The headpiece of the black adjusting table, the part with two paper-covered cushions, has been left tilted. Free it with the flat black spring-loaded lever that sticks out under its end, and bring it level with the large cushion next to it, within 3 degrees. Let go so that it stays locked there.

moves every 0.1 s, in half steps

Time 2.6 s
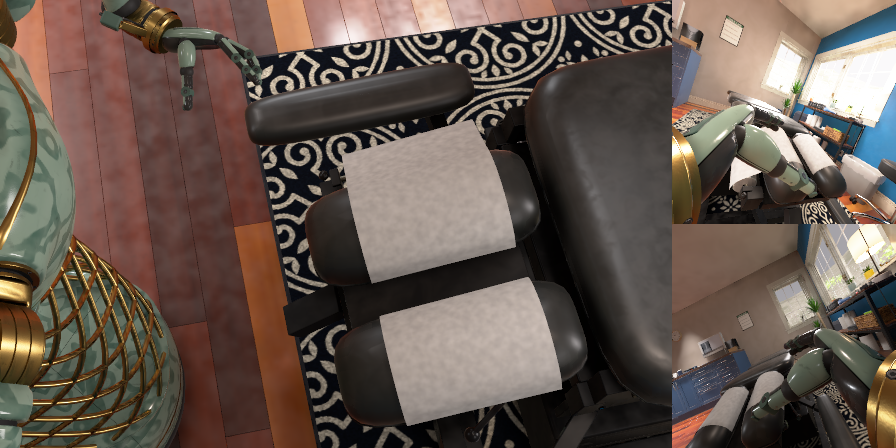C565 R485756281538510592587462468081t513490603i518589604m503590605e435713257 L476757423536522409409532472081t513510603i518411604m503411605e436705455

R498500501 L498500501
R498504501 L498504501
R498514501e500516500 L498516501e500516500
R500530500e502530499 L498530501e500532500
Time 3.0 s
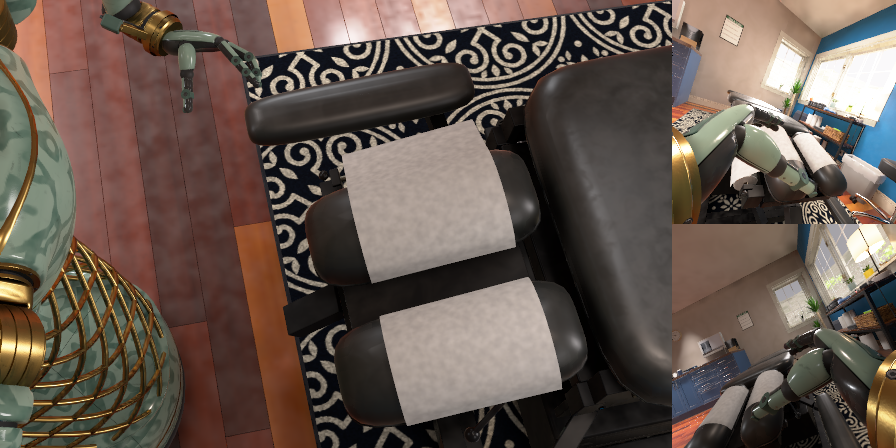C565 R485758281538510592587462468081t513490603i518589604m503590605e435715257 L476760423536522409409532472081t513510603i518411604m503411605e437707455

R500542500e500544500 L500544500e502544499
R500552500e495554504 L500552500e503552497
R498548501e495550504 L498548501e501548498
R498540501e496542501 L498540501e502540499
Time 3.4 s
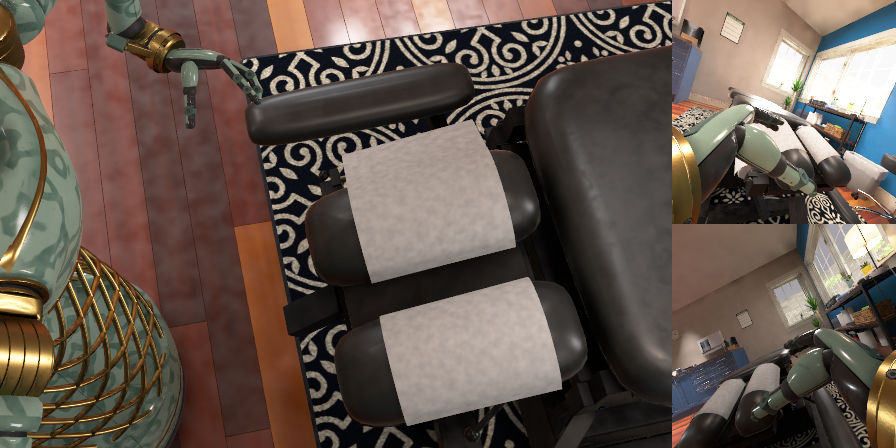C565 R485769281538510592587462468081t513490603i518589604m503590605e434725257 L476770423536522409409532472081t513510603i518411604m503411605e437717455

R498536501e500538500 L498538501e500538500
R498534501e502534499 L500534500e500536500
R500534500e502534499 L500534500e500534500
R500536500e500538500 L498536501e502538499
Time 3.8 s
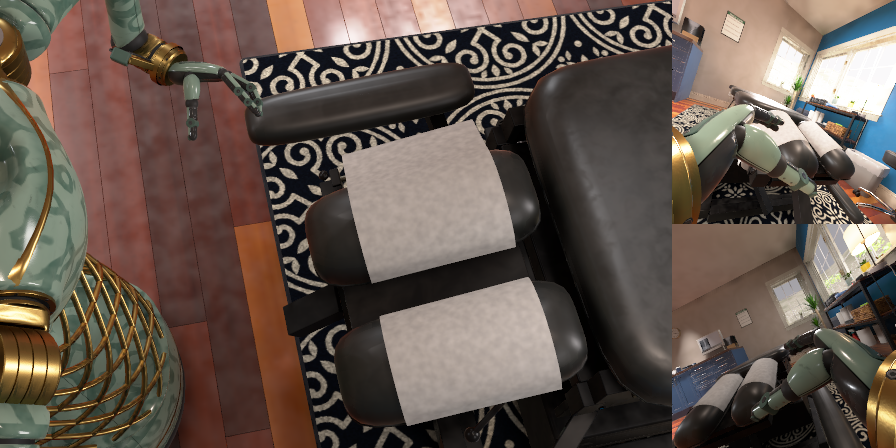C565 R485777281538510592587462468081t513490603i518589604m503590605e434733257 L476778423536522409409532472081t513510603i518411604m503411605e437725455

R498536501e500538500 L498538501e502538499
R498534501e502534499 L498536501e500536500
R498532501e504530499 L498532501e499532502
R498524501e509520495 L500522500e497522503
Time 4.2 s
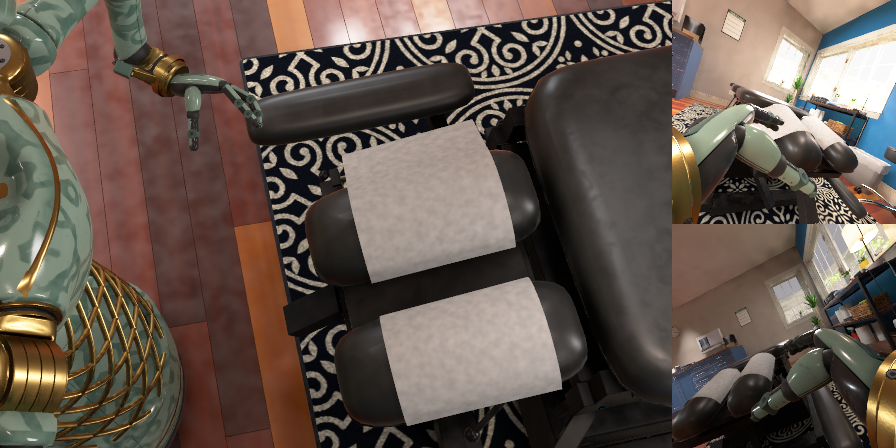C565 R485784281538510592587462468081t513490603i518589604m503590605e434741257 L476786423536522409409532472081t513510603i518411604m503411605e437733455

hold
hold
L498500501
hold
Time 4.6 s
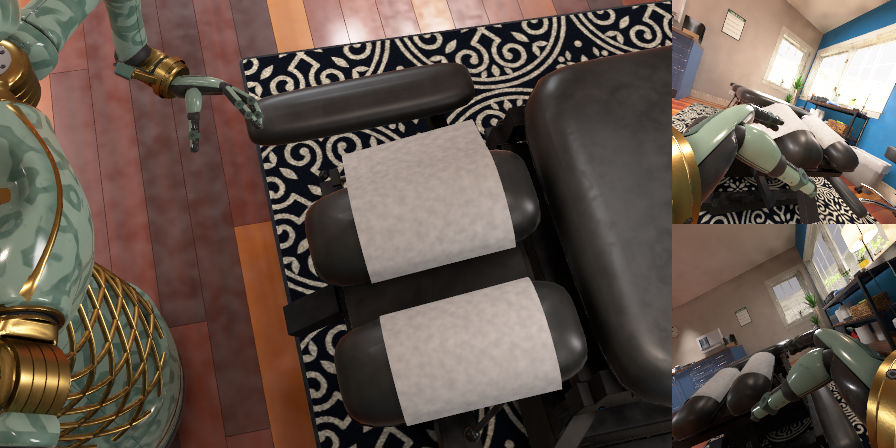C565 R485785281538510592587462468081t513490603i518589604m503590605e435742257 L476786423536522409409532472081t513510603i518411604m503411605e436734455

hold
L501510489511502495500
L505518475522506489500
L510526464533508484500
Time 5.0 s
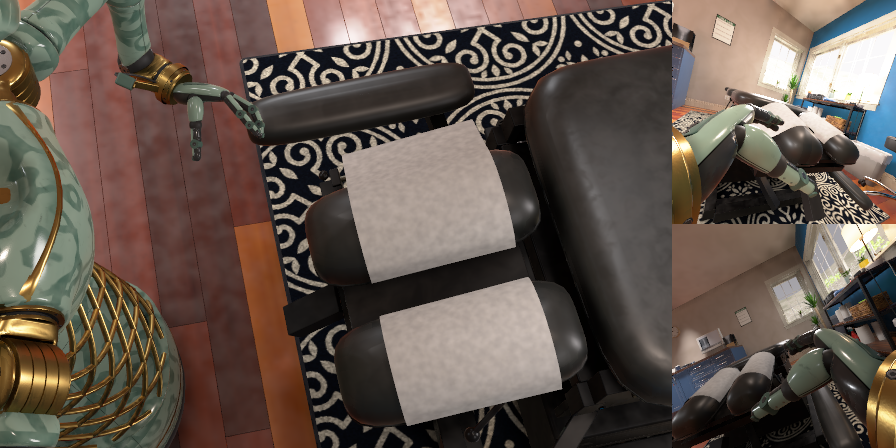C565 R485785281538510592587462468081t513490603i518589604m503590605e435742257 L477789419535530411411539479081t513510603i518411604m503411605e438735455

L511534455542510481500
L512538450546510478500
L512538448546512478500
L512538448546512478500
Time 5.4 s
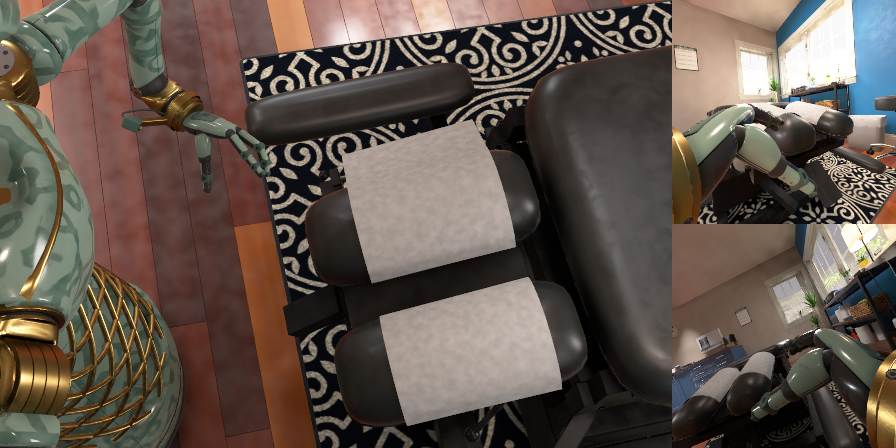C565 R485785281538510592587462468081t513490603i518589604m503590605e435742257 L480798408534553423417556502081t513510603i518411604m503411605e444737451

L512538450546512478500
L513538452546512478500
L513536452546512478500
L511538453546514478500
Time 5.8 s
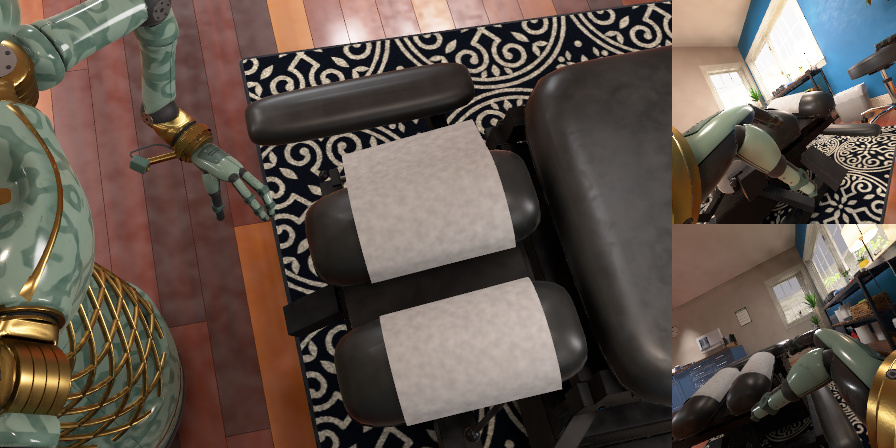C565 R485785281538510592587462468081t513490603i518589604m503590605e435742257 L483807398539571441429564530081t513510603i518411604m503411605e450740446

L511538453544514478500t500496501i500504501m500504500
L511536453544514478500m500505500
L511536453546514478500t500496501i500506501m500505500
L511538455546516478500t500496500m500501500
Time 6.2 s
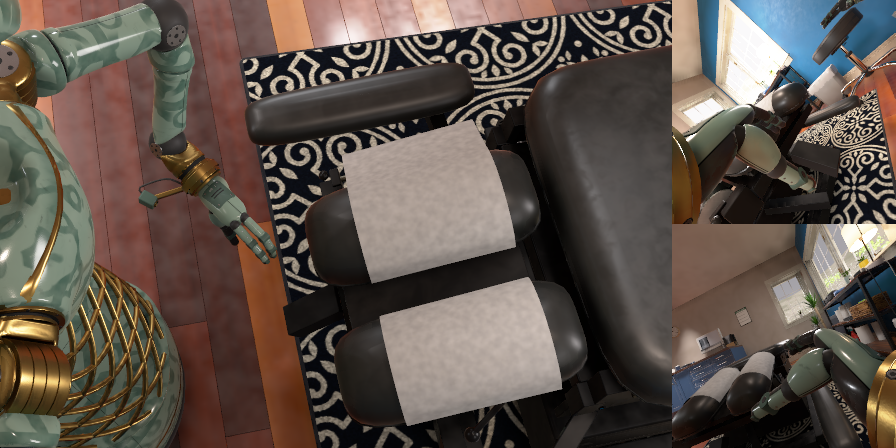C565 R485785280538510592587462468081t513490603i518589604m503590605e435742257 L486815388546581463444559558078t513506604i518417606m503415605e455743439

L511538455544516478500t500488502i500506501m500503500
L514536456544516478500t500498500i500501500m500503500
L514536458544516478500t500489501i500507501m500505500
L513536461546516480500t500503499i500498499m500501500
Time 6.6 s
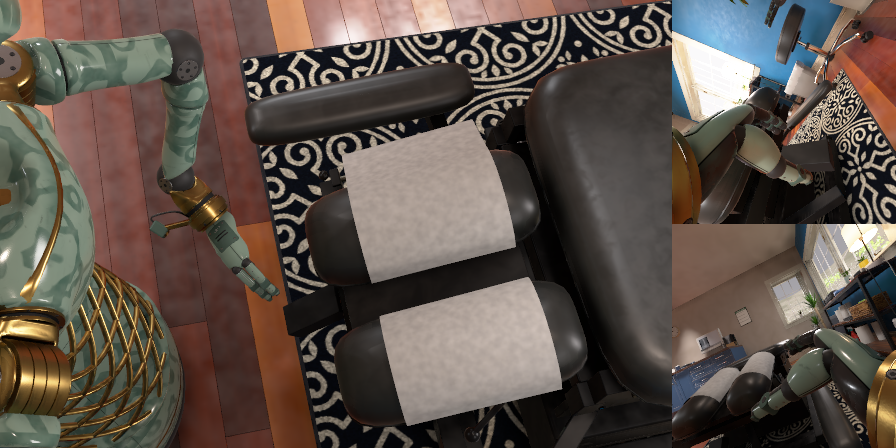C565 R485785280538510592587462468081t513490603i518589604m503590605e435742257 L490824379555582484460543581065t513498605i518422606m504419605e461747428

L514536462546514480500i500498499
L517536466547514482500t500506499
L516536470545514482500
L515532474540512486500
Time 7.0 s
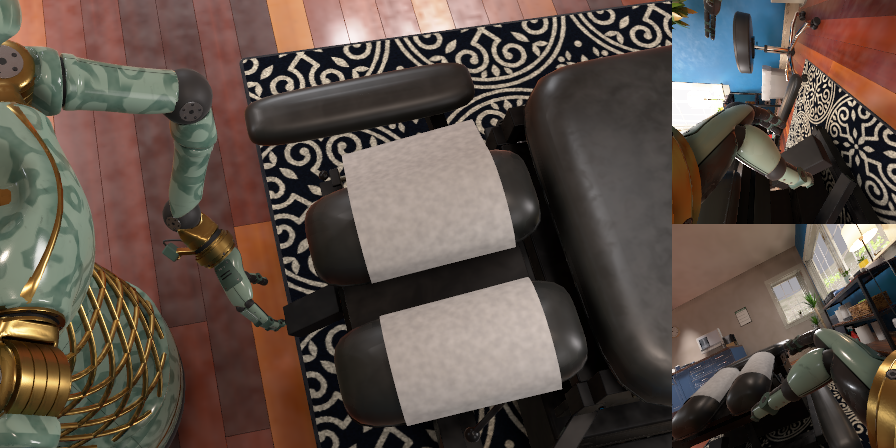C565 R485785280538510592587462468081t513490603i518589604m503590605e435742257 L494831373565576505474517595071t513502605i518419605m504418605e464750415

L513526481534510488500
L511520486526506490500e498512467
L508514491519504494500e497510478
L503506495510502497500
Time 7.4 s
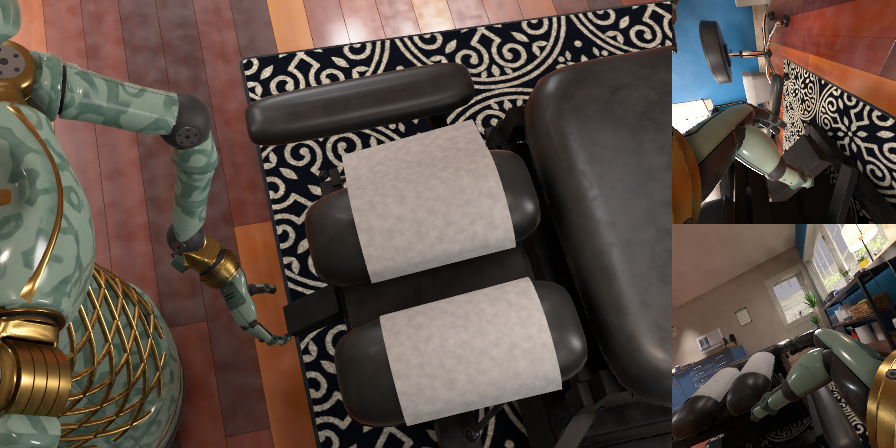C565 R485785280538510592587462468081t513490603i518589604m503590605e435742257 L496835370570570515479500598072t513503605i518418605m504418605e464753407

hold
L498500501500500500500
hold
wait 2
L519516507t500496501i500503501m500501500
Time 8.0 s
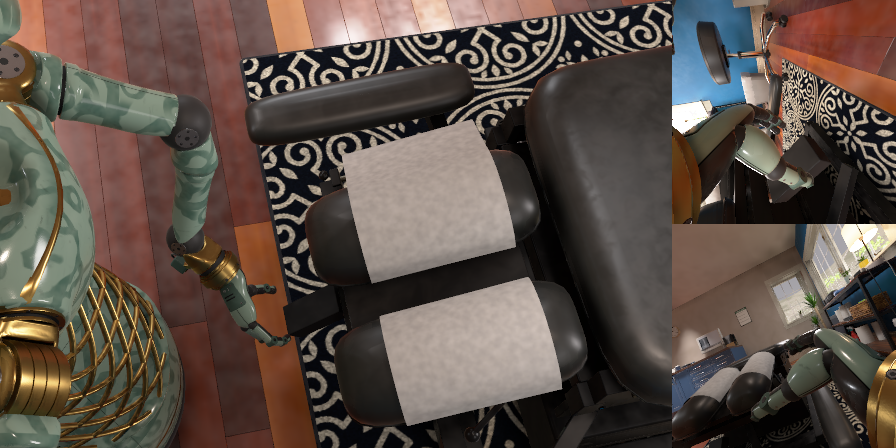C565 R485785280538510592587462468081t513490603i518589604m503590605e435742257 L497836370570570515479500598072t513503605i518419605m504418605e464753407

L538532509t500487501i500509501m500504500
L538534509t500496500i500505500m500505500
L528528508t500495499i500507499m500509500
L518520505t500493499i500509499m500512500
